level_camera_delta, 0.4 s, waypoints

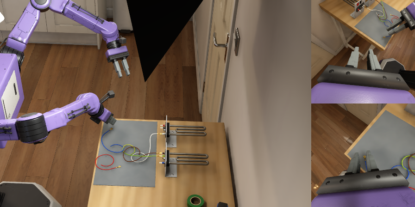R -157 1344 1578, 38 80 47, 75 4 -66, 22. L -111 1261 1805, 34 67 -66, -89 0 -45, 28. Camera 2205, 2 62 78, 100 -3 0

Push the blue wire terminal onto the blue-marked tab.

R499520502501499500500 L500500500
